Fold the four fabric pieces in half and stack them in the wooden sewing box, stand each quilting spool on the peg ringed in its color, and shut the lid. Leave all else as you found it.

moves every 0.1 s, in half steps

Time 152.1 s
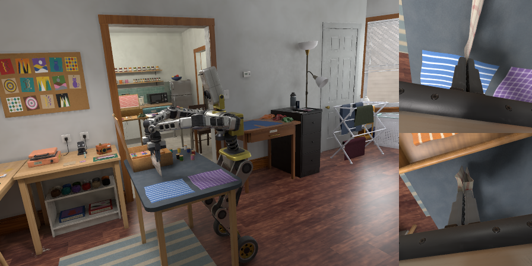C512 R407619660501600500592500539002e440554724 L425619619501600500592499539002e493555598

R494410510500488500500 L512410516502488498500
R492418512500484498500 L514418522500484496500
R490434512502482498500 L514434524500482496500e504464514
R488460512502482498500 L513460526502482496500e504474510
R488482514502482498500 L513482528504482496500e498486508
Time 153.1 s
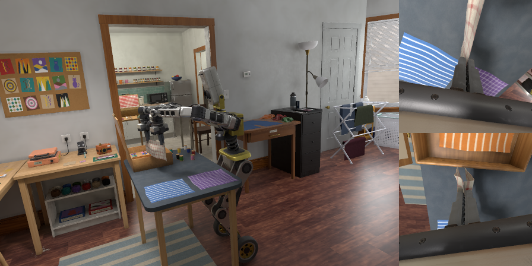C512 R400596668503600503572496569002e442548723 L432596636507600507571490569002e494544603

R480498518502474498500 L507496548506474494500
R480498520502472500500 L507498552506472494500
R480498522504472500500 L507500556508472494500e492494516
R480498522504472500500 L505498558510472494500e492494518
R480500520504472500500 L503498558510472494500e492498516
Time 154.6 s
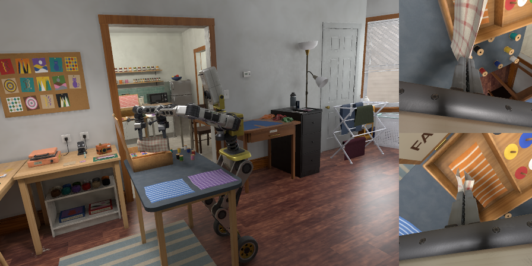C512 R384595683495599509502491600002e441550725 L429595682501593537502463593002e486543619

R482502516500470502500 L477504562512470502500e490500526
R484504518500470504500 L477504562512470502500e491500528
R484504520498472504500 L477502560512474502500
R484504522498476502500 L477502558512476504500
R484504524500480502500 L475504554512480504500
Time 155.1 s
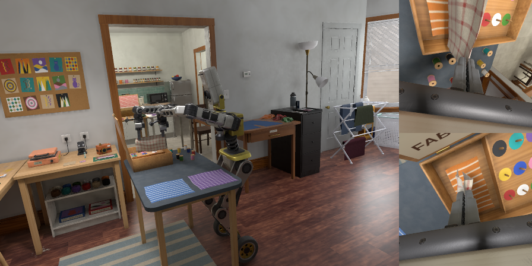C512 R379596688490599506473492596002e439550731 L422596700487587547476451584002e483544627

R484506526500484502500 L477508550512484504500
R485512528502488502500 L479514548512488504500
R485522530504492502500 L479522544512490504500e490514526
R483542530508492504500 L481542540510492504500
R485560532514494504500 L481560538510494504500
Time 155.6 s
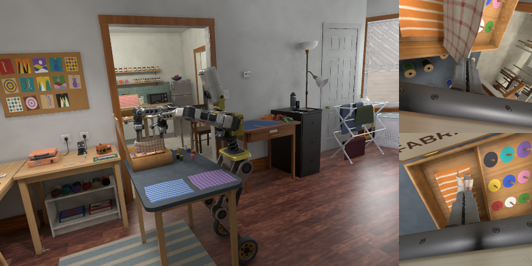C512 R374602696487599508462487592002e437552737 L416602713478582554468442575002e479549634

R487568528516496506500 L483566534510496504500
R488562524514498506500 L488564526508498504500
R492548518512498504500 L492550520506498504500
R494534512508500504500 L494534514504500502500
R498518504 L498518506502500502500
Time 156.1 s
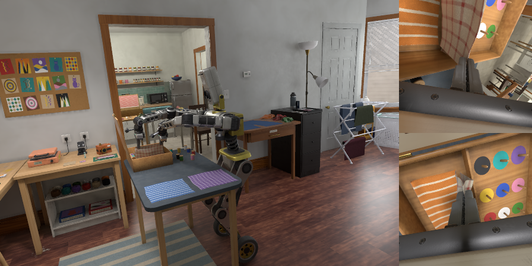C512 R372617702482596520461475589002e436558738 L412617720475577558469436570002e476560638

R498506502
hold
hold
hold
R502504498502498500500 L500504498
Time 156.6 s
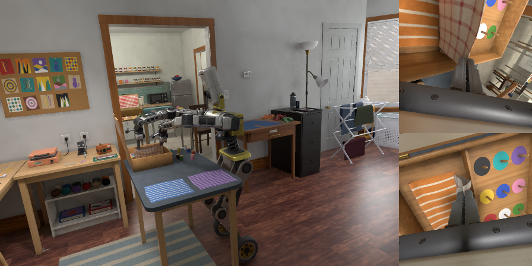C512 R371618702482596520461475589002e436559738 L412617720474577559469436570002e476560638

R502510496 L502510496500500498500
R502518492 L502518494498500498500
R504522488 L504522492496500498500
R506524486500498502500e500504492 L506526488494500496500e500498502
R506528484e500506492 L506528484492500496500
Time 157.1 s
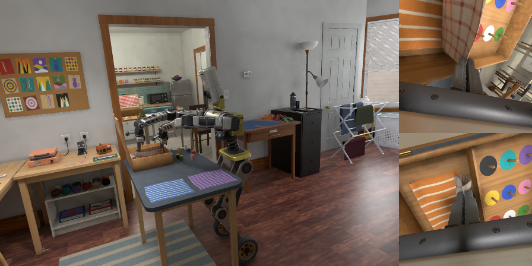C512 R372622700482596521461474588002e436560737 L413622719475578557468438571002e476561638

R508528482498500500500e500508490 L508528482490500496500
R510528478496500498500e500512490 L510530480490500496500
R510526478494500498500 L510528478488500494500
R508526478492500498500 L508526476486500494500
R510524476494500498500 L510524476486500494500
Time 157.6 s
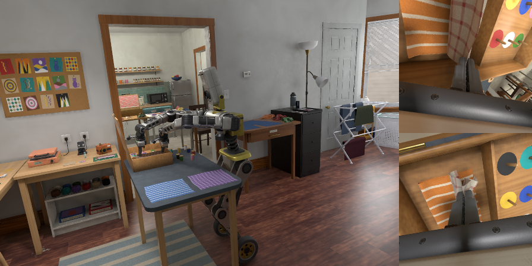C512 R375630694483597516460478589002e436564735 L416630712479586548465448578002e476561638

R510524474496500498500 L512524476488500494500
R510522474496500498500 L512522476488500494500
R510522474494500498500 L510522474486500494500
R512520474 L512522474486500496500
R512518474 L512520474488500496500
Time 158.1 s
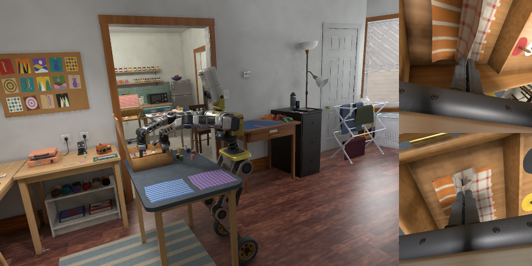C512 R378636688485598513460482590002e436568731 L418636706484591538463459583002e476561638

R510516474500498500500 L510516474492500496500
R508514478 L510512478494500496500
R506510484 L508510484496500498500
R504506488 L504506488e498510488
L502504494498500500500
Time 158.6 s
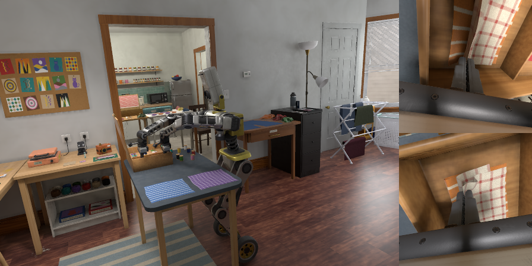C512 R380640682485598512459482590002e437570726 L421640700486594532462465586002e477561636

hold
hold
R500500500
hold
R500500498
R502502498498500498500 L500500498498500498500
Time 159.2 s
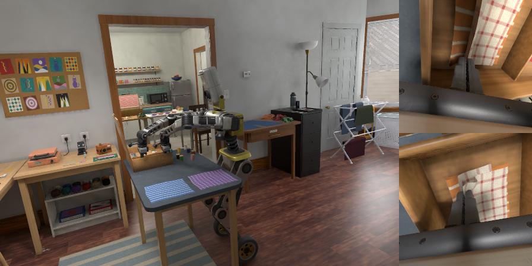C512 R381640681485598512459483590002e437570726 L421640700486594531462466586002e477562636

R502502494494498498500 L502500498496498498500
R502502494492498498500 L502502498496498498500
R504502492494498496500 L502502496496498498500
R504504492494496496500 L502504496496496498500
R504504492492496498500 L502502496496496498500
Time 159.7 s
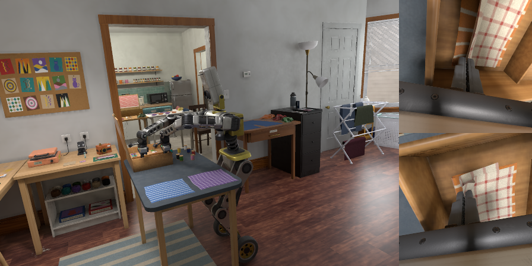C512 R382641679488599506456489589002e437571727 L422641699488595527458470586002e476561637

R502502492492498498500 L502502498496498498500e498508502
R502502492492498496500 L500502496496498498500e498508502
R504502492494496496500 L500502496496496498500e500504502
R502502494496498498500 L502502498496496498500e500504502
R502502496496498498500
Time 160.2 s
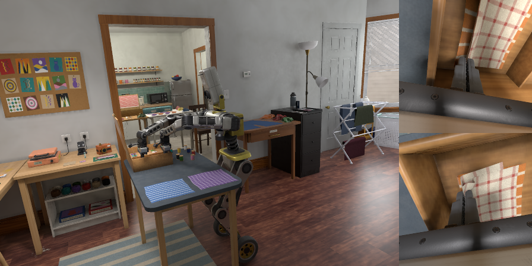C512 R382641678491600500455496589002e437572729 L422641698489597523456474586002e476562638

L500500498
hold
hold
hold
R500500500500500500512 L500500500500500500512
hold
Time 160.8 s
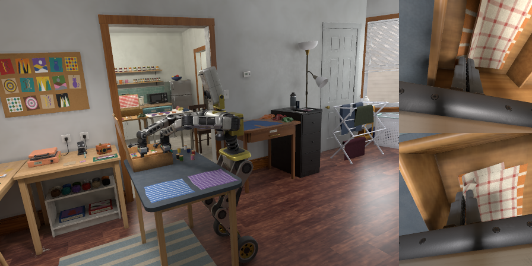C512 R383641678491600499454497589014e436572729 L422641698489597523456474586013e476563637

hold
hold
R500498500 L500498500
R500494500 L500494500
R500488500 L502488498
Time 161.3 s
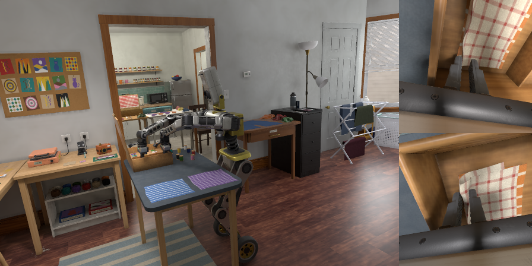C512 R383641677491600499454497589014e436571729 L422640698489597523456474586014e476562637

R502482500 L502482496
R502474500 L502476494
R502468500 L504472492
R502468500500502500500 L504470494
R502474502 L502472496500502500500
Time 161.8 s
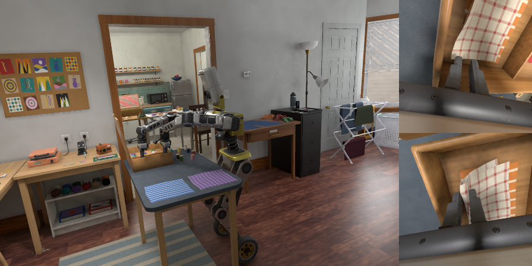C512 R383634677491600499455497589014e436567731 L423634696488597523456474586014e477558634

R500468504502504500500 L502468498500506500500
R496450504504508500500 L502452498502508502500
R496438504504510500500 L502438498504508502500e508468488
R498436504502508500500 L502436498504508502500e508466492
R498436506502508500500 L502438500502508500500
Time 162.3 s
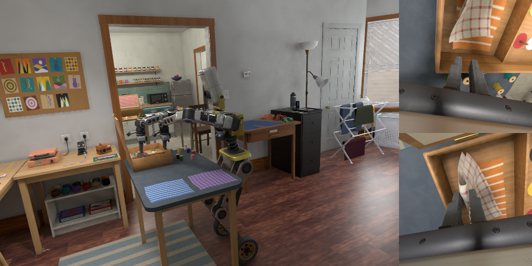C512 R382620679491600502460495592014e437560730 L424620696489596526462471588014e479551631

R496436506502510500500 L502438498502508500500
R498446504502508500500 L502446498504508502500
R498464502502504500500 L502462498502506502500
R498482500502502500500 L500480500
R500494500 L500494500
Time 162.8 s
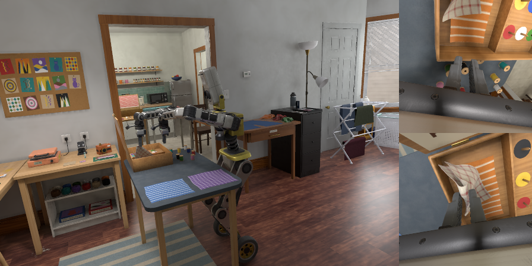C512 R382607679491599504466493594014e438555728 L424607695489595528468470590014e481546630

hold
L500500500
hold
hold
hold
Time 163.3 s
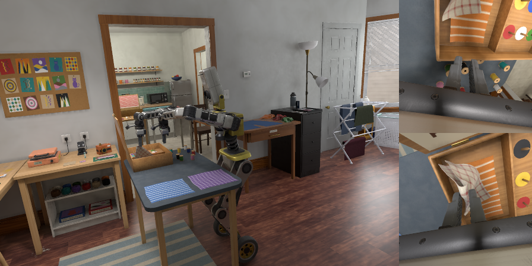C512 R382607679491599504466493594014e438555728 L424607695489595528467470590014e481546630

hold
hold
hold
hold
hold
R500500500500500500493
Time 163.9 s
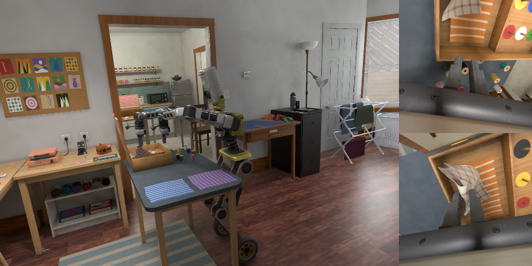C512 R382607680491599504466493594014e438555728 L424607695489595528467470590014e481546630

R500500500500500500493
R500500500500500500495
hold
hold
hold
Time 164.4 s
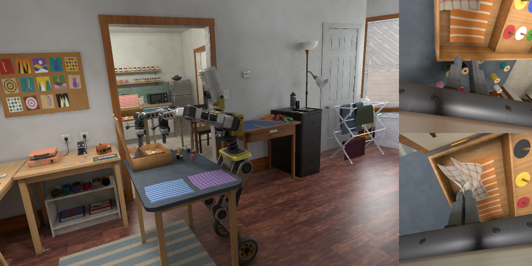C512 R382607680491599504466493594002e438555728 L424607695489595528467470590014e481546630

hold
hold
hold
hold
hold
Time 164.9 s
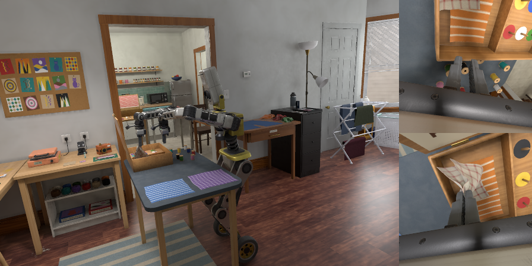C512 R382607680491599504466493594002e438555728 L424607695489595528467470590014e481546630

hold
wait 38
R500498502 L504500496500502500526
R502492504498500498500 L516498488500506498500
R504484504498498498500 L528494479498510498500
R508478506496496498500 L543490469494514500500e519478464
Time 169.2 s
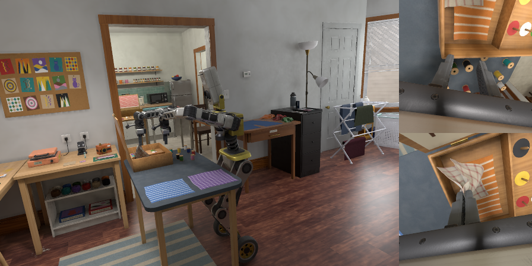C512 R382606680492600503465494594002e438554729 L427607693491596528471470591040e482545626

R512470508496496498500 L553488461492518500500e523474458
R514464510496494498500 L557490455492522498500e527478453
R516460508494494498500 L557490447492524496500e527482453
R518458510494494498500 L551492443492524498500
R520452510496496498500 L543492443494524502500
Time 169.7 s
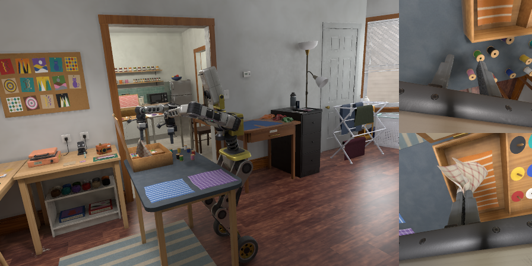C512 R386596683493600498460499592002e438549737 L442604680497597522490478597040e490540613

R524446510498498498500 L539492441496526506500
R528438513 L535492439498528510500
R532430513 L535494439500528512500e549498439
R534426515 L533496439500528514500
R536426515e520458518 L533496439500530514500
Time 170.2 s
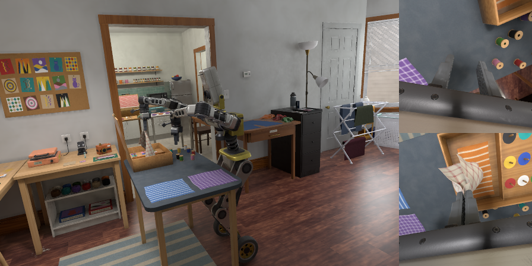C512 R394578686494600497460500591002e441540743 L452602663492597522518480596040e503540596

R536430513 L531494439500530512500
R534438511 L529496441500528512500
R528450509 L527498443500528514500
R522466506 L525498444500528514500
R518480498 L523500446502526514500e561524461
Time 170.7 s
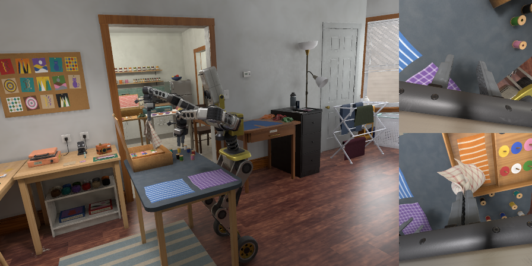C512 R402563689494600497460500591002e445532746 L460601648486596525544484588040e519546581

R518492486500500498500 L519504446506526516500e567528463
R523498468502500496500 L513506444510524518500
R529500453502500496500 L507508442512524518500
R533502441502500496500 L501510442512524516500
R535502435502500496500 L497512444510524516500
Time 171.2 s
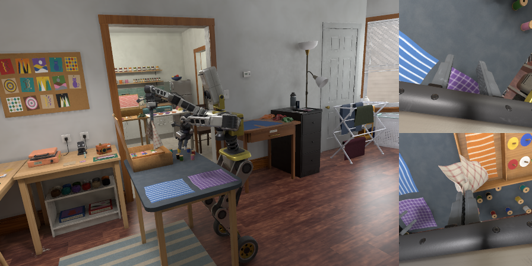C512 R410561679497600498460500592002e446531738 L464603631477590538568487572040e537556572

R535500431502500496500 L493514448510524518500
R533498431502500496500 L491514454512522518500
R529502435500500496500 L491514460512522518500
R525510440 L489514466510520516500
R521522446 L487514470510516514500
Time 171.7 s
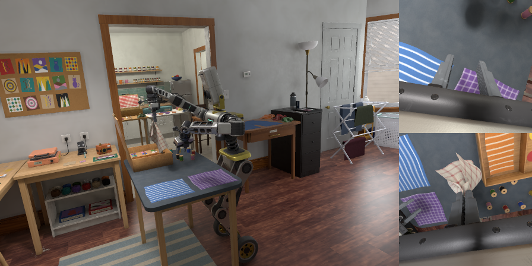C512 R418562661500600500460500592002e451532721 L461607618473581552584493554040e546564570

R517540448500500500500 L487514474510514514500
R513554450 L486514478510514512500
R509560456 L486514482510514510500
R507556464 L488512486508512510500
R507544472 L490510490506508508500
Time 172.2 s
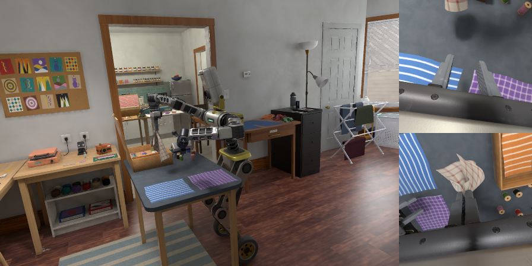C512 R422576648500600500460500592002e452539712 L458611612472572563591498542040e545568570

R504530480 L494506494504504504500
hold
hold
hold
R500500500
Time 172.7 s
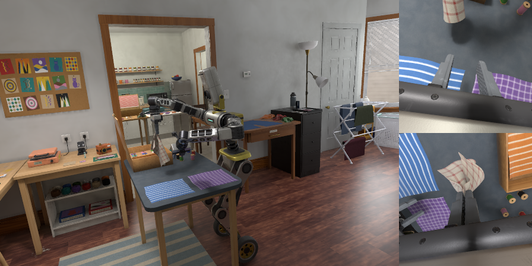C512 R423580646500600500460500592002e452541710 L457611612472571565591499541040e544569570

hold
hold
hold
hold
hold
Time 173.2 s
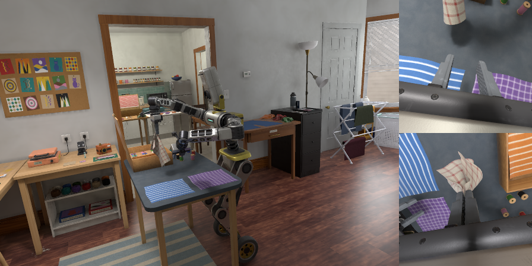C512 R423580646500600500460500592002e451541710 L457611612472571565591499541040e545569570

hold
hold
hold
hold
hold
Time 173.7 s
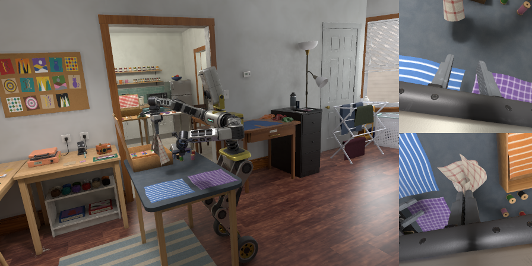C512 R423580646500600500460500592002e451541710 L457611612472571565591499541040e545569570

hold
hold
hold
hold
hold
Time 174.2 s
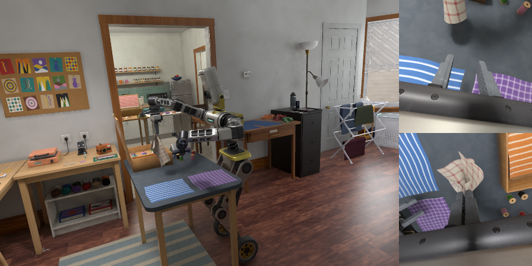C512 R423580646500600500460500592002e451541710 L457611612472571565591499541040e545569570

hold
hold
hold
hold
hold
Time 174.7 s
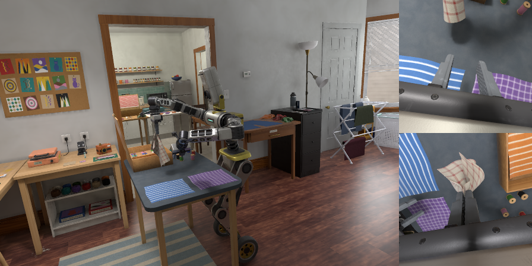C512 R423580646500600500460500592002e452541710 L457611612472571565591499541040e545569570

hold
hold
hold
hold
hold
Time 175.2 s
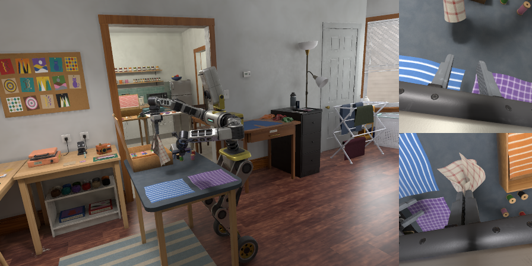C512 R423580646500600500460500592002e452541710 L457611612472571565591499541040e545569570

hold
hold
hold
hold
hold
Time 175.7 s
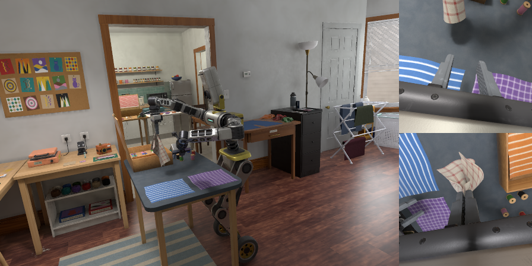C512 R423580646500600500460500592002e452541710 L457611612472571565591499541040e545569570

hold
hold
hold
hold
hold
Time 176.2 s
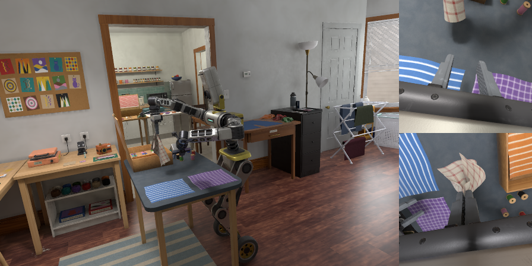C512 R423580646500600500460500592002e452541710 L457611612472571565591499541040e545569570

L490490498502500502492
L480476496504500502500e486492502
L470464497508502504500e474486503
Re504494498 L460456497510502506500
L454454499512500506500
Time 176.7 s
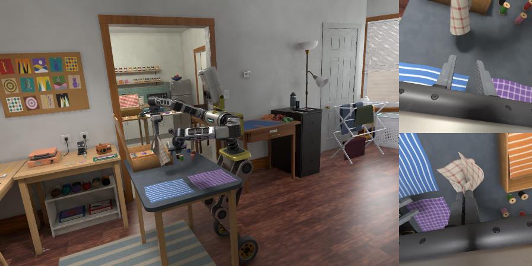C512 R423580646500600500460500592002e452540710 L451604611470566569592500540032e539567570

L450454505512500506500
L448460509512498506500
L448468511514498506500
L450480515514500506500
L452490519512500506500
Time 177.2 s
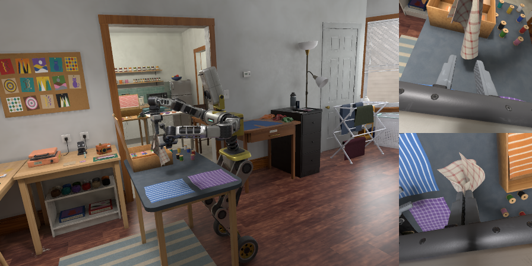C512 R423580646500600500460500592002e452540710 L437594613466555576592500540032e527567573

L452496523512500506500e460526513
L451500529512500506500e458536519
L453502533512498504500e458530519
Re500502498 L459502535510498504500e464524519
L469502529506500504500e474522515
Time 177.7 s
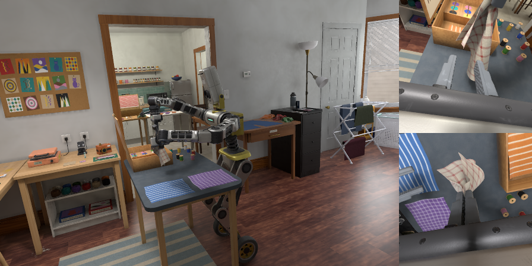C512 R422580646500600500460500592002e452539710 L424594622464545582591500540032e516574578

L478502522504500502500
L488498512
hold
hold
L500500500502500500500
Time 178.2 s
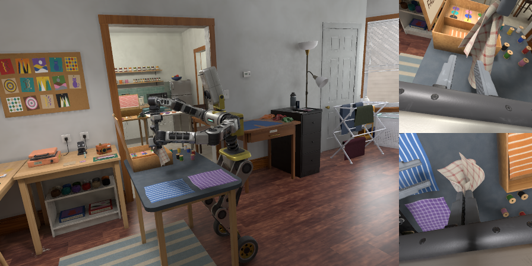C512 R423580646500600500460500592002e452540710 L421594624463543582591500540032e513576580

hold
hold
L500502504
L496506510
L494510516
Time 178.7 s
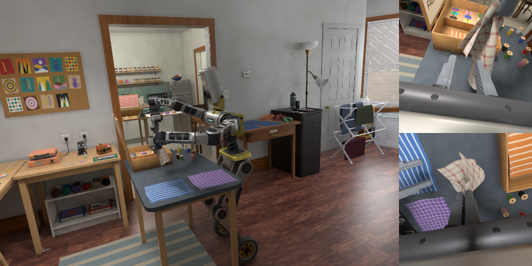C512 R423580646500600500460500592002e452540710 L420594625463542583591500540032e512577580

L492512522
L490512524
L490512524
L490512524
L490512524
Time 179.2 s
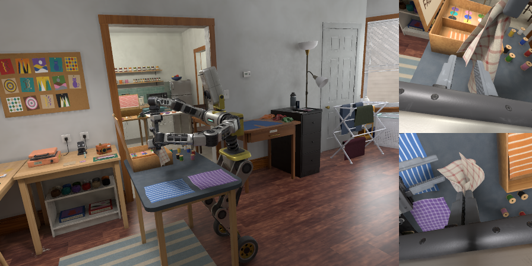C512 R423580646500600500460500592002e452540710 L418598631464542583592500540032e509579582

L494510518
L496506512
L498502506
hold
hold
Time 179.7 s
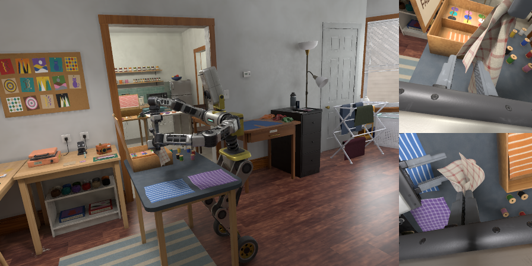C512 R423580646500600500460500592002e452540710 L416599635464542583591500540032e508580583

L500500498500498502468
hold
L500500500500500500500
hold
hold
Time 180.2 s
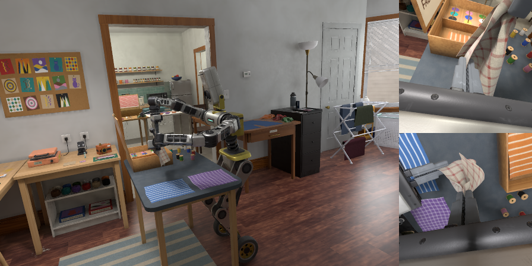C512 R423580646500600500460500592002e452540710 L416599635463542583591500541002e509580583

hold
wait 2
L504492496496500498500
R500500502500502500500 L508484492494500498500
R498500504500506500500 L514474484490500496500
R498500504500510500500 L518466480486500492500e510454490
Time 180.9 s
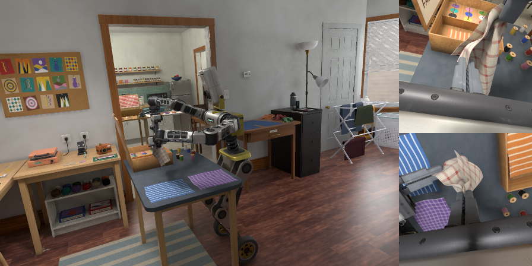C512 R422580646500600500462500592002e452540710 L418596633464547581591500541002e510576582

R500500504500510500500 L520460478484500492500e510450492
R500500504500508500500 L520460478482500492500
R498500504500508500500 L520460476482500492500
R498500504500510500500 L520462478484502494500
R498498504 L516472482488500496500
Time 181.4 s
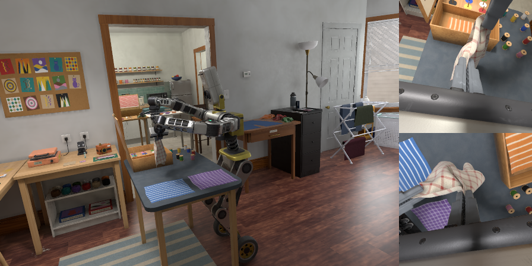C512 R422580647500600499470501595003e451539712 L424585627468561572591500540002e512565580

R498498506502504500540 L510482486492500496500
R496500506502504500540 L504490488
R496500506502502502540
R500500500502500500526
hold
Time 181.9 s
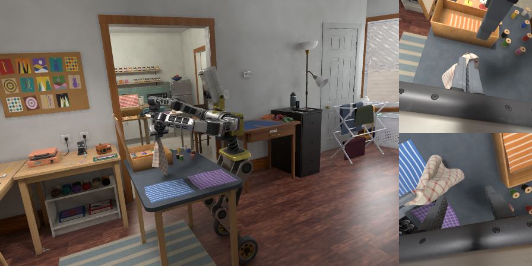C512 R422580648500600501472500596066e451539712 L425582625469564570591500541002e512562580

R500502500500500500500
hold
hold
R500496500
R500488500
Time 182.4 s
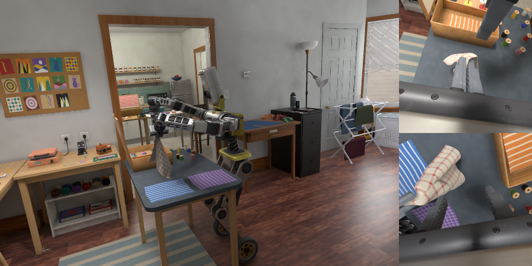C512 R422579648500600500472500596066e451539712 L425582625469564570591500540002e512563580

R502480500
R502484500
hold
hold
hold
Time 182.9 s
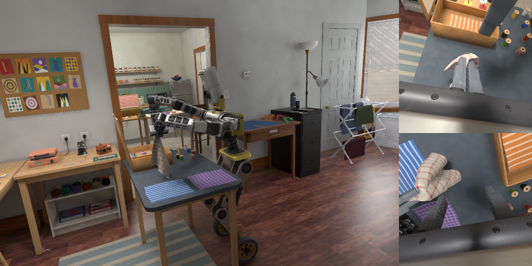C512 R422577648500600500472500596066e452538711 L425582625469564570591500540002e512563580

R500498506500506498500 L506496500498500498500
R500496512500512494500 L510490498496500498500
R500494522498516492500 L514484498492500498500
R499494528498520490500 L520480498490500496500
R497492534500524488500 L522478498488500494500
